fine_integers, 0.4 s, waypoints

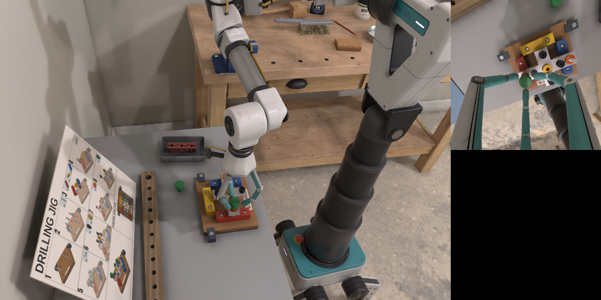R 434 52 104, 0 0 -100, -84 -54 0, 37, tips 0 -25 199, 22 13 200, -22 12 199. Camera 660 639 944, -21 -67 -72, -97 25 5
43374,5217,10361,27582,-15004,16,3713,0,-2487,19936,2177,1286,19962,-2157,1211,19923

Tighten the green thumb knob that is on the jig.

43384,5207,10372,31031,-4927,6,2385,0,-1877,19935,1587,892,19961,-1759,1011,19922
